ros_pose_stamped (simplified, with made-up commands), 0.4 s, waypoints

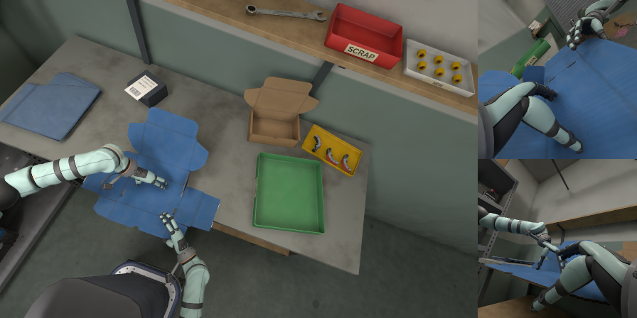R 398 -70 868, 26 89 -38, 66 13 74, 81, tips 13 -12 103, 18 89 104, 4 90 105. L 523 37 863, -5 -5 -100, -26 97 -3, 81, tips 13 11 103, 18 -89 104, 3 -90 104. Base. Camera 329 -245 1757, 43 0 -90, 32 -94 15
right_pose: {position: {x: 0.3977, y: -0.0698, z: 0.8681}, orientation: {x: -0.368, y: -0.745, z: -0.548, w: 0.098}}
right_gripper: {position: 0.0806}
right_thumb: {thumb_x: 0.0133, thumb_y: -0.0115, thumb_z: 0.1029}
right_index: {index_x: 0.0183, index_y: 0.0888, index_z: 0.1043}
right_middle: {middle_x: 0.0035, middle_y: 0.0898, middle_z: 0.1053}
left_pose: {position: {x: 0.5233, y: 0.0367, z: 0.8629}, orientation: {x: 0.129, y: -0.991, z: 0.020, w: 0.029}}
left_gripper: {position: 0.0806}
left_thumb: {thumb_x: 0.0128, thumb_y: 0.0106, thumb_z: 0.1032}
left_index: {index_x: 0.0181, index_y: -0.0890, index_z: 0.1042}
left_middle: {middle_x: 0.0033, middle_y: -0.0895, middle_z: 0.1044}
base: {forward: 0.0000, left: 0.0000, turn_left: 0.000}

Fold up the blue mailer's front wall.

right_pose: {position: {x: 0.4229, y: -0.0701, z: 0.9122}, orientation: {x: -0.370, y: -0.745, z: -0.546, w: 0.098}}
right_gripper: {position: 0.0778}
right_thumb: {thumb_x: 0.0117, thumb_y: -0.0084, thumb_z: 0.1036}
right_index: {index_x: 0.0182, index_y: 0.0887, index_z: 0.1043}
right_middle: {middle_x: 0.0035, middle_y: 0.0892, middle_z: 0.1049}
left_pose: {position: {x: 0.5227, y: 0.0370, z: 0.8531}, orientation: {x: 0.128, y: -0.991, z: 0.006, w: 0.034}}
left_thumb: {thumb_x: 0.0131, thumb_y: 0.0107, thumb_z: 0.1034}
left_index: {index_x: 0.0188, index_y: -0.0889, index_z: 0.1045}
left_middle: {middle_x: 0.0035, middle_y: -0.0901, middle_z: 0.1061}
